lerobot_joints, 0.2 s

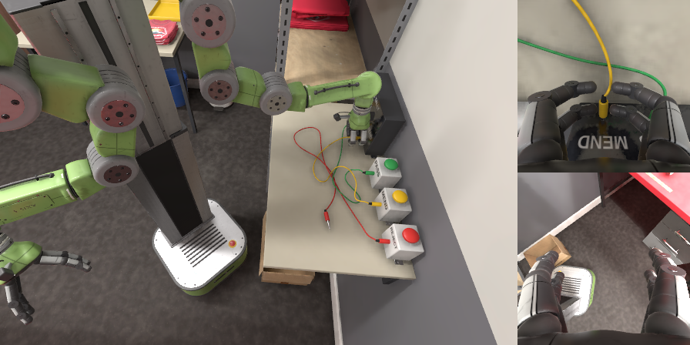R joints 99 -58 69 88 93 -143 49, 193 -390 89, 59 14 -79, 15 -99 -7, 126, tips 18 -74 147, 18 74 147, -18 74 147, -18 -74 147. L joints 61 2 52 41 36 -106 -73, 337 635 32, 11 10 -99, -70 71 0, 18, tips 18 17 131, 18 -17 131, -18 -17 131, -18 17 131. Torso joints 841. Base. Camera 602 -109 776, -42 39 -82, 65 76 2
{"right_j1.pos": 99.1, "right_j2.pos": -57.8, "right_j3.pos": 68.7, "right_j4.pos": 87.5, "right_j5.pos": 93.0, "right_j6.pos": -142.9, "right_j7.pos": 49.5, "right_grip.pos": 100, "right_thumb_x.pos": 18.4, "right_thumb_y.pos": -73.8, "right_thumb_z.pos": 146.7, "right_index_x.pos": 18.4, "right_index_y.pos": 73.6, "right_index_z.pos": 146.7, "right_middle_x.pos": -18.4, "right_middle_y.pos": 73.6, "right_middle_z.pos": 146.7, "right_ring_x.pos": -18.4, "right_ring_y.pos": -73.6, "right_ring_z.pos": 146.7, "left_j1.pos": 60.8, "left_j2.pos": 2.0, "left_j3.pos": 52.1, "left_j4.pos": 41.4, "left_j5.pos": 35.8, "left_j6.pos": -105.5, "left_j7.pos": -72.8, "left_grip.pos": 14, "left_thumb_x.pos": 18.4, "left_thumb_y.pos": 16.8, "left_thumb_z.pos": 130.8, "left_index_x.pos": 18.4, "left_index_y.pos": -17.1, "left_index_z.pos": 130.7, "left_middle_x.pos": -18.4, "left_middle_y.pos": -16.6, "left_middle_z.pos": 130.9, "left_ring_x.pos": -18.4, "left_ring_y.pos": 16.5, "left_ring_z.pos": 130.6, "t1.pos": 841.0, "forward.pos": 0.0, "left.pos": 0.0, "turn_left.pos": 0.0}

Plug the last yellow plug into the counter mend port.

{"right_j1.pos": 99.0, "right_j2.pos": -57.8, "right_j3.pos": 68.7, "right_j4.pos": 87.6, "right_j5.pos": 93.0, "right_j6.pos": -142.9, "right_j7.pos": 49.5, "right_grip.pos": 100, "right_thumb_x.pos": 18.4, "right_thumb_y.pos": -73.8, "right_thumb_z.pos": 146.7, "right_index_x.pos": 18.4, "right_index_y.pos": 73.6, "right_index_z.pos": 146.7, "right_middle_x.pos": -18.4, "right_middle_y.pos": 73.6, "right_middle_z.pos": 146.7, "right_ring_x.pos": -18.4, "right_ring_y.pos": -73.6, "right_ring_z.pos": 146.7, "left_j1.pos": 60.9, "left_j2.pos": 0.0, "left_j3.pos": 53.7, "left_j4.pos": 41.7, "left_j5.pos": 36.3, "left_j6.pos": -108.1, "left_j7.pos": -71.7, "left_grip.pos": 10, "left_thumb_x.pos": 18.4, "left_thumb_y.pos": 11.8, "left_thumb_z.pos": 130.8, "left_index_x.pos": 18.4, "left_index_y.pos": -14.1, "left_index_z.pos": 130.7, "left_middle_x.pos": -18.4, "left_middle_y.pos": -13.6, "left_middle_z.pos": 130.9, "left_ring_x.pos": -18.4, "left_ring_y.pos": 14.6, "left_ring_z.pos": 130.6, "t1.pos": 841.0, "forward.pos": -0.1, "left.pos": -0.2, "turn_left.pos": 0.0}
